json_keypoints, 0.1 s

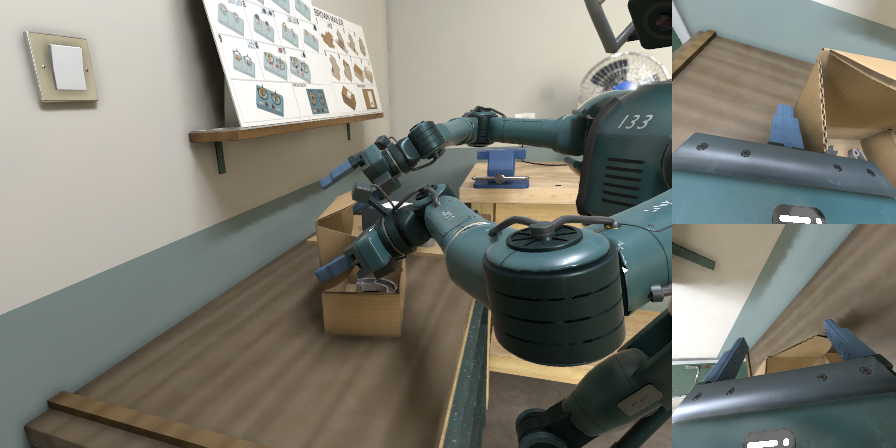R 579 -134 986, 85 13 -51, -28 -71 -65, 107. L 556 104 912, 86 -9 -50, -10 -99 -1, 0. Base. Camera 373 729 1165, 24 -94 -26, -97 -23 -7
{"right": {"points": [477.3, -149.5, 1047.2, 597.3, -88.9, 1027.5, 561.7, -178.9, 944.9]}, "left": {"points": [452.9, 114.7, 971.9, 555.2, 94.4, 911.6, 557.2, 114.3, 911.7]}, "base": [0.0, 0.0, 0.000]}

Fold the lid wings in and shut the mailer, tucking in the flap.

{"right": {"points": [455.3, -130.9, 1045.3, 576.3, -72.6, 1026.5, 539.9, -161.0, 943.7]}, "left": {"points": [452.8, 113.5, 972.3, 555.0, 93.0, 912.1, 557.1, 112.9, 912.2]}}
